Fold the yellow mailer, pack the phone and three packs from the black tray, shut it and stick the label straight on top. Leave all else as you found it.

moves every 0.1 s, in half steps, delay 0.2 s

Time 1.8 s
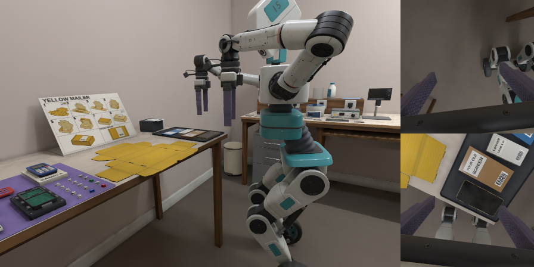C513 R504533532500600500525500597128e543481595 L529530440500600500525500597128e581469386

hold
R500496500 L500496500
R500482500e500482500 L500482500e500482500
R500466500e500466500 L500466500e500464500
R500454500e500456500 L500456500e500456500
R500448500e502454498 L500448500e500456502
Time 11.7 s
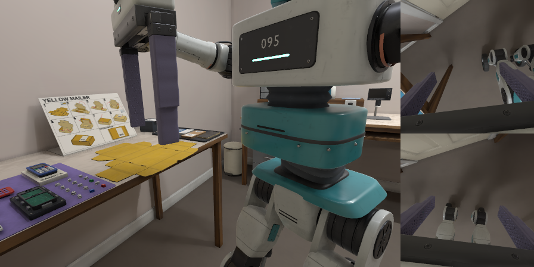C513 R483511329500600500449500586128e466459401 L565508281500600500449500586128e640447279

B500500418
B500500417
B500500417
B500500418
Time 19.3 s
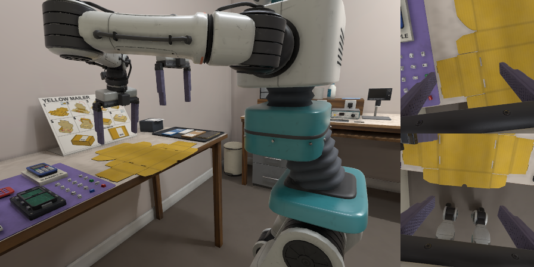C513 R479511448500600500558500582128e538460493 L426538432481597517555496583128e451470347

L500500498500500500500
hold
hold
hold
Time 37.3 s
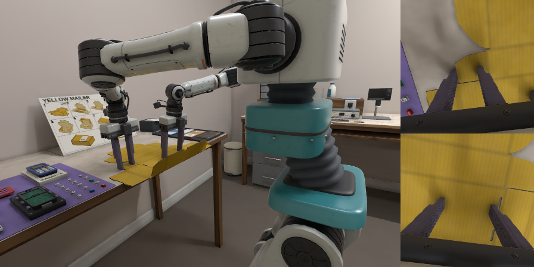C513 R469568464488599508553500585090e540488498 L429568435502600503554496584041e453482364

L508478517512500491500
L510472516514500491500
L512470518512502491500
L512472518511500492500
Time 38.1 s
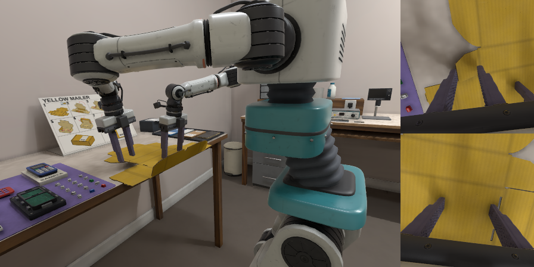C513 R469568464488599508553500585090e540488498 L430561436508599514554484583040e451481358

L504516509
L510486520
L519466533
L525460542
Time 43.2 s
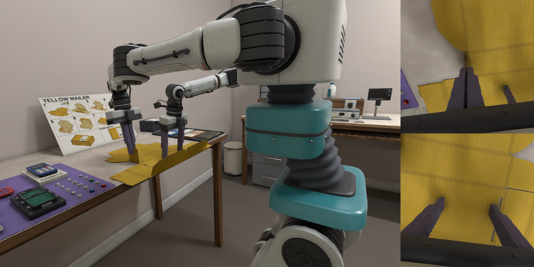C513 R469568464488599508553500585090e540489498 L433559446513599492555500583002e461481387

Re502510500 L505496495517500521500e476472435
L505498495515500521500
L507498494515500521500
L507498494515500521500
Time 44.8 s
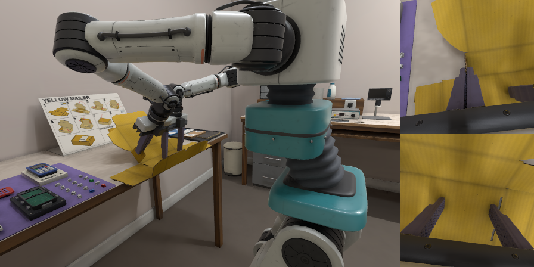C513 R469568464488599507552500585090e540488498 L441556440447577535555500584002e451475352

L531540483
L529546484
L528550486
L524552487
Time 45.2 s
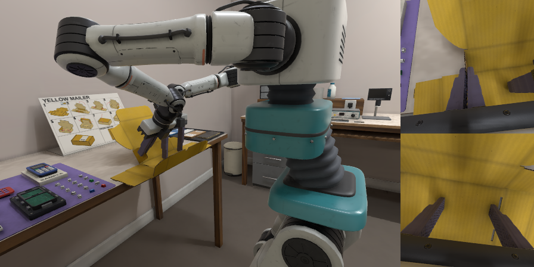C513 R469568464488599507552500585090e540488498 L444557437444575535554500584003e451477352

R502526500 L519554492
L513550495
hold
hold
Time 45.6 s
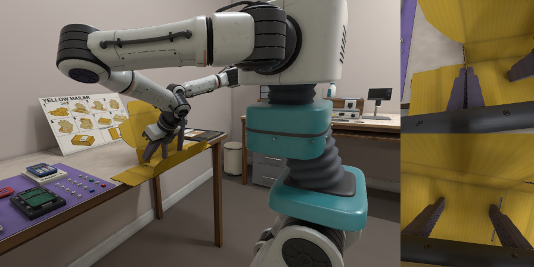C513 R469568464487599508552500585090e540488498 L448561435445575535554500584002e451480352

hold
hold
R500514500
R500496500498500500460
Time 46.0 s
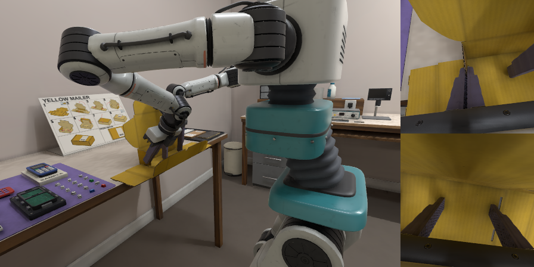C513 R469568464487599508552500585090e540488498 L449563434446576534554501584002e451481353

R509464506489502508460
R518434519479504519460
R529440541473504520500
R535462558471506516460
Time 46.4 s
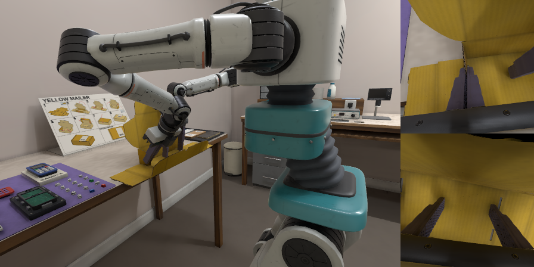C513 R470564464485599504552504585090e543487501 L449564435446577535555500584002e451481353

R539478569470508514460
R540486575470508514460
R537492580470506514460
R527496582472506512475
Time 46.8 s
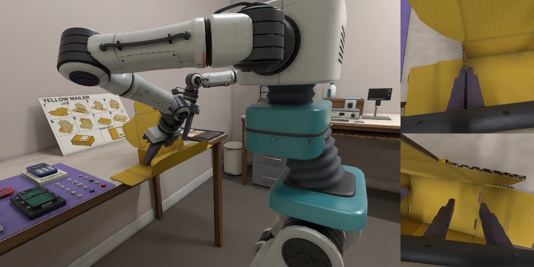C513 R478554476470594485554529579047e566487518 L449564435446577535555500584002e451481353

R505502585473504510500
R483512583477502509500
R461524576483500506500
R446530554489498504500
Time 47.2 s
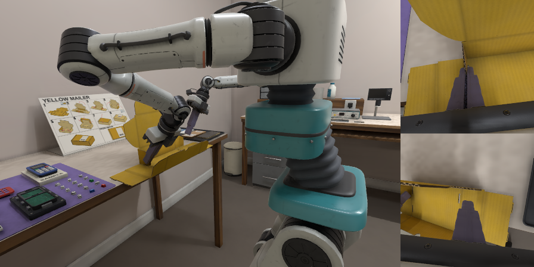C513 R484552494460586467553551568000e585491523 L449564435446577535555500584002e451481353

R445532499494498501500
R455532450
R498522441504502501500
R544510454509506504500
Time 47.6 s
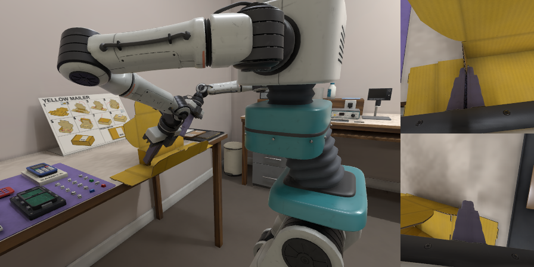C513 R474558504458580457551560562000e576496519 L449564435446577535555500584002e451481353

R544502468513504503500
R524502470516502499500
R513502473520502496500
R511502473522500497500 L501520496
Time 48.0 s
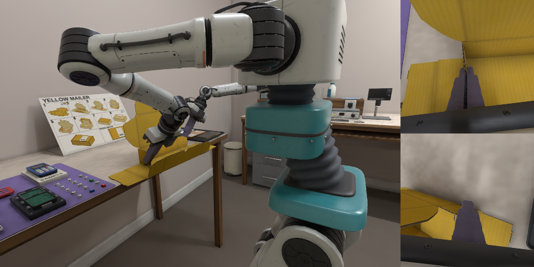C513 R479560493455582464551557565000e583497521 L449564435446577535555500584002e451481353

R504502473522500497500
R498502470522500496500
R495504468523498495500e462486494
R495502468524498497500e460484492
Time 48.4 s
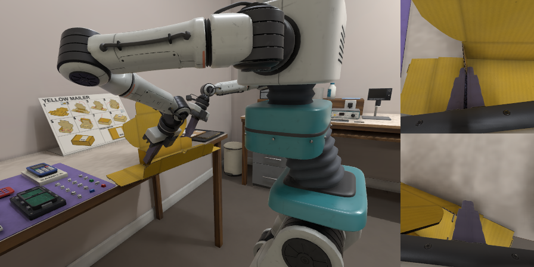C513 R481560487456587478553545572000e582493522 L449564435446577535555500583002e451481352

R491506465522496496500
R482510465521496492500
R480514461522494487500 L504520497
R477508468524496487500
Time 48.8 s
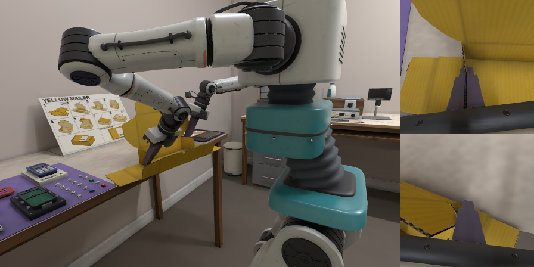C513 R481559483456590493553532579000e577490521 L449564435446577535554500584002e451481352

R468504466522496487500
R452502457518494486500
R439502451508492490500
R432504447
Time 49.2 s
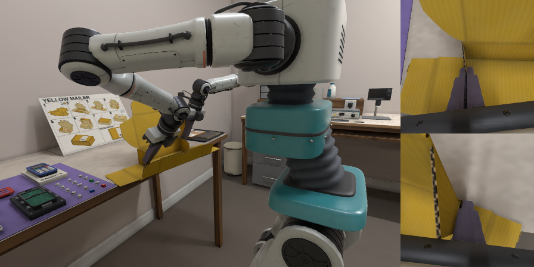C513 R478560480464593510555512583000e562488515 L448564435445576534554501584002e451481353

R443504442
R460498435 L532518495
R480462424480486502500
R501426418475486499500
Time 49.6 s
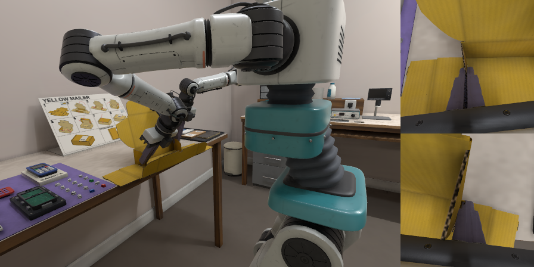C513 R471560482471594521558500581000e552486509 L445564436443575533551501586003e451481353

R532430420473484496500
R561454430474484493500 L522526497
R581480448476486493500 L508534498
R591494467478490490500
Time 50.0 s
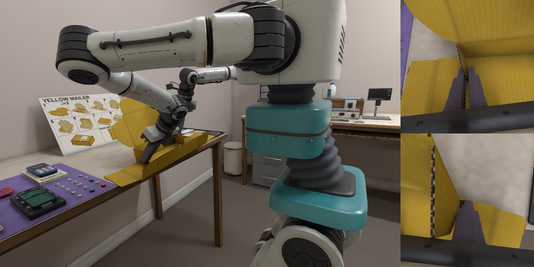C513 R476549476475596515557502582000e553481510 L448562435446576536554498584007e451480351

R601500493483496487500 L493520504
R608504500485496487500
R606506500489496486500 L500514500
R596504500491498488500
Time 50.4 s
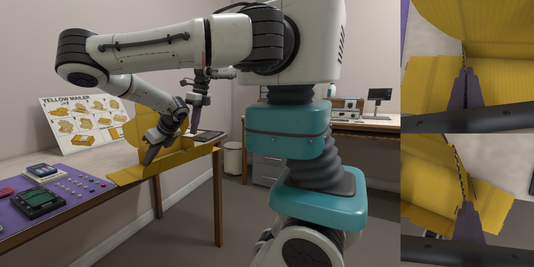C513 R496547470481598502553509584000e566481518 L449565435447577535555499584002e451481352

R559504500492500491500
L500514500
hold
hold
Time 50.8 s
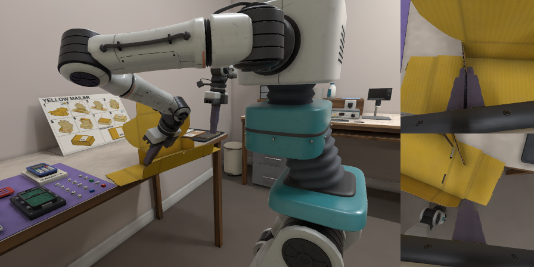C513 R515547471487599496553511584000e580482523 L449565435447577534555500584002e451481353

R500500500500498498500 L500514500
L500514498
R506506499504506499500
R522518496509518496500
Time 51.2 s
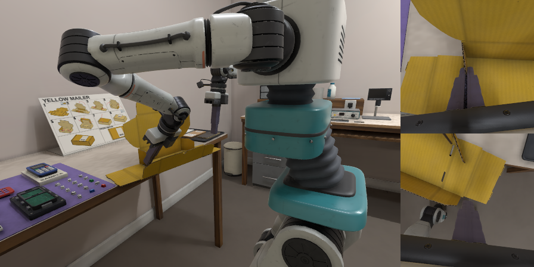C513 R515548470488599495553511584000e580482523 L449565435447577534555500584002e451481353

R531532492511526496500
R533544493513528495500
R524558497509522496500
R508576500504510497500
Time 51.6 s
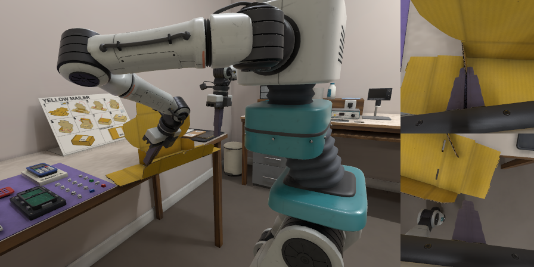C513 R520551469490600502562505578000e578483522 L449565435447577535555500584002e451481352

R499574504502504500500
R495554505
R492530510500498500500
R484510522500494500500
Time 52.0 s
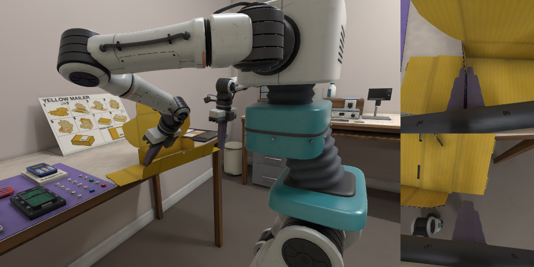C513 R523566469493599508570500571000e576490521 L449565435447577535555500584002e451481352

R483502528500492500500e509486506
R485500526498492500500
R486500523500492500500 L500514500
R486500523500492500500
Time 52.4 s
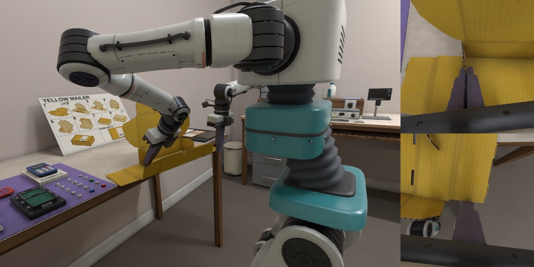C513 R520570473492599507568500574000e577491521 L449565435447577535555500584002e451481352

R486500523500492500500 L500512500
R486500523500492500500 L500512500497500495500
R488500521500492500500
R486500521500492500500
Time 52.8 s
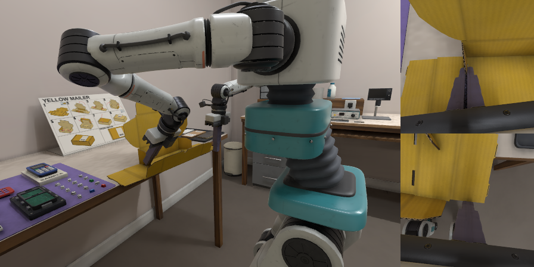C513 R517570478492599506563500578000e579489522 L449565435447577535555500584002e451481353

R485500524500490500500 L500514500497498496500
R482502530500488500500
R485502526500490500500 L500514500497500496500
R490500512 L500518498500502500500
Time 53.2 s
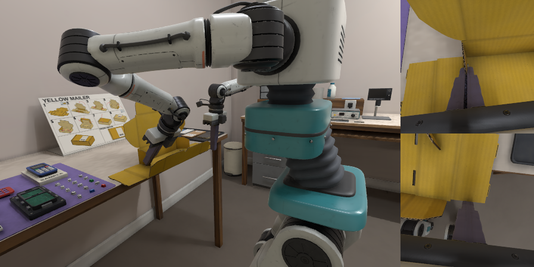C513 R514570483492599506557500582000e580488522 L449565435446577534554500584002e451481353

R496500503 L500522498502502502500
L500524498502500502500
L500526498501500504500
L502530498503500505500
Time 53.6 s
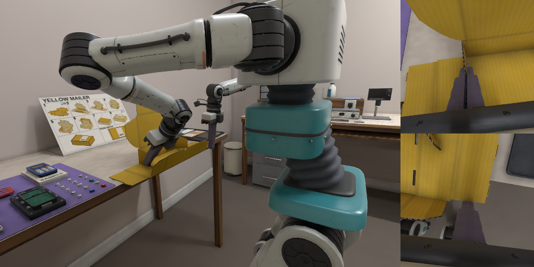C513 R512570486491599505554500584000e580488522 L449565435444575536554500584002e451482353

L502532498e501514506
hold
L502530498497500496500
hold
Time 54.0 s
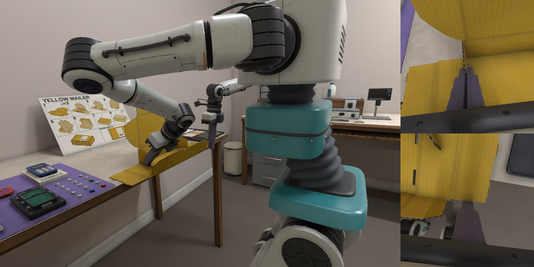C513 R512570486491599506554500584000e580488522 L449565435440571538554500584002e451484354

hold
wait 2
R496504503
hold
hold
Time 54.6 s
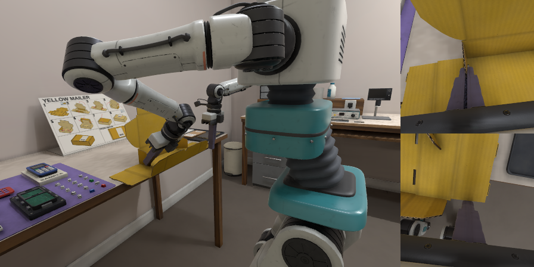C513 R513570486491599505554500584000e580488522 L449565435440570538553500585002e451484354

hold
R502458498500510500540
R505418495498524500500
R498418498496540499500
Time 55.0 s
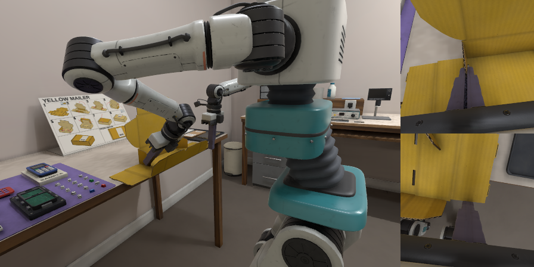C513 R513569486491599506555500584000e580488522 L449565435440570538553500585002e451484354

R491438504494552499500
R485446505494556499500
R485448505494556499500
R482450504496556499500e483474497
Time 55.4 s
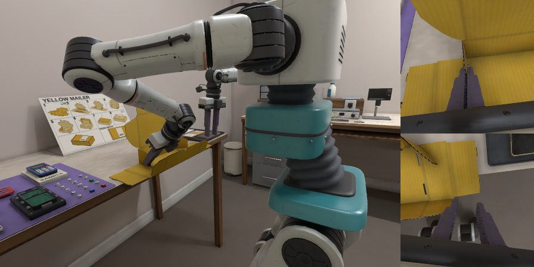C513 R512552486492600505579503561040e581482523 L449565435440570538553500585002e451484354

R480454504496558499500e481474498
R476458503496558499500
R474460503496556499500
R474460501496556499500
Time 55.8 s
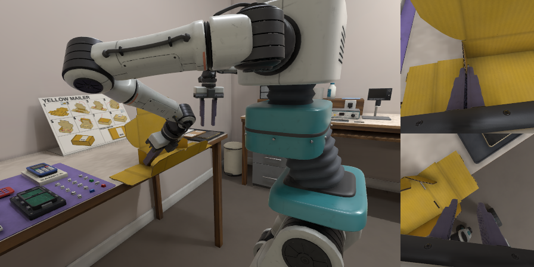C513 R509540487495600504598504521040e577477522 L449565435440570538553500585002e451484354

R471462500496558501500
R469466500498558498500
R467468501498556498500
R465468499496556499500
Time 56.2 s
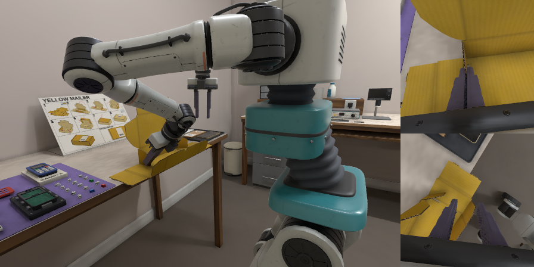C513 R503531487497600503597504477040e571473520 L449565435440570538553500585002e451484354

R467468501496556499500
R465470499498556498500
R465472499498558498500
R462478496498558500500
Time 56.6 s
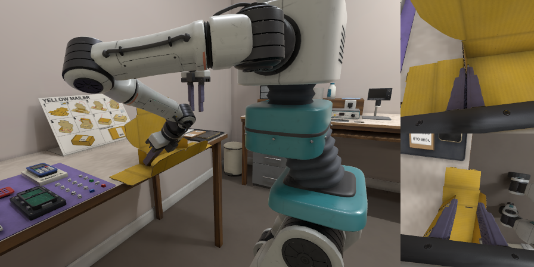C513 R496524487499600501578502437040e564469517 L449565435440570538553500585002e451484354

R458486494498556500500
R453498491500556500500
R449506490500558500500e464488473
R447510489500558500500
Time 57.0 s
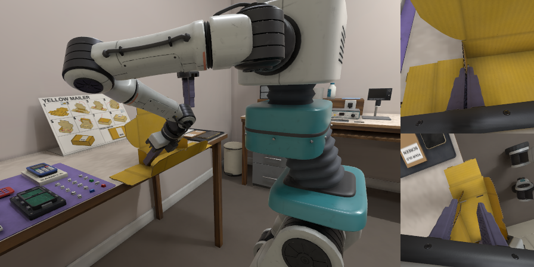C513 R488519485500600500543500410040e557466513 L449565435440570538553500585002e451484354

R450512488500552500500
R468510492500532500500
R487506499500510502500
hold
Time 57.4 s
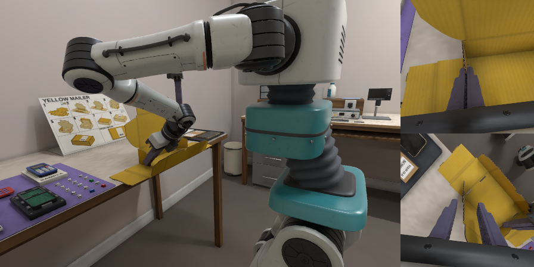C513 R478521482501600500504500400040e548465506 L449565435440570538553500585002e451484354

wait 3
R496502503
hold
hold
R495528505500494500500
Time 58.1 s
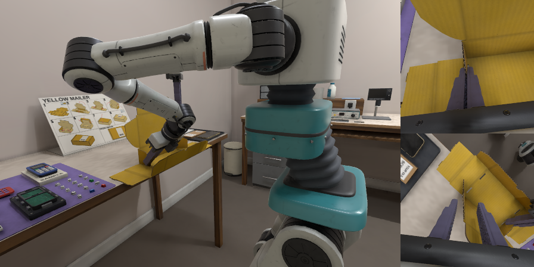C513 R477521482500600500502500400040e548465505 L449565435440570538553500585002e451484354

R493552508500488500500
R493560508500484498500
R493554506500486498500
R495534503500492500500
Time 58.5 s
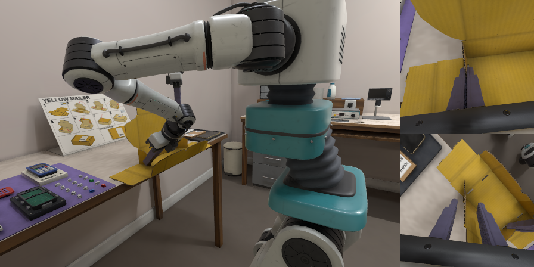C513 R477528483500600500508500400040e548468506 L449565435440570538553500585002e451484354

hold
hold
R498502502500500500496
hold
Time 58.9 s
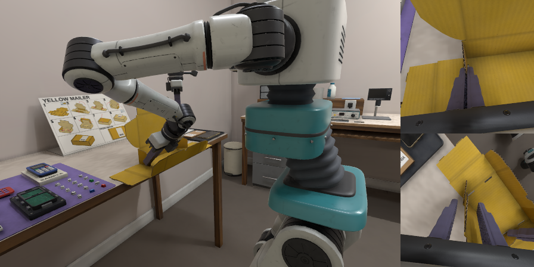C513 R476534484500600500514500401040e547471506 L449565435440570538553500585002e451484354

hold
R498502500500500498496
R498504500500500498496
R496504501500500500496
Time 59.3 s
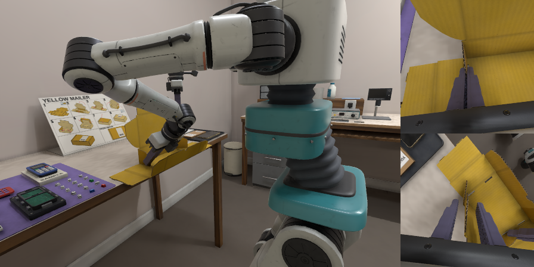C513 R476533484500600500514500401033e548471506 L449565435440570538553500585002e451484354

R496502501500500500496
R498502500500500500496
R498502500500500500496
R496502503500500500496
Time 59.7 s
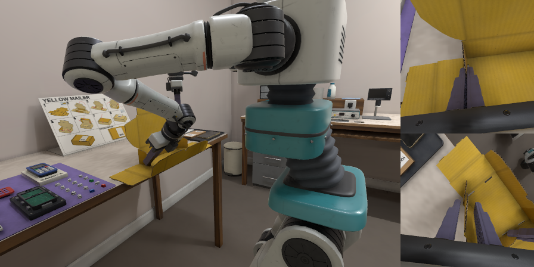C513 R476534484500600500514500401025e547471506 L449565435440570538553500585002e451484354

R496502503500500500496
R496502501500500498496
R498504500500500498496
R498504500500500500496
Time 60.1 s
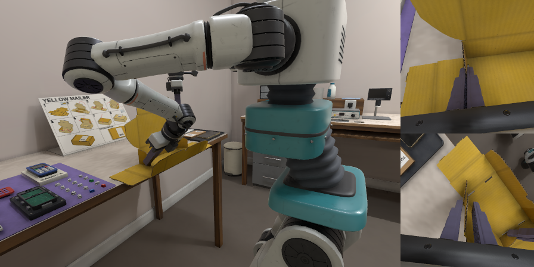C513 R476533484500600500514500401017e548471506 L449565435440570538553500585002e451484354

R498502502500500500496
R496502503500500500496
hold
R498502500500500500497
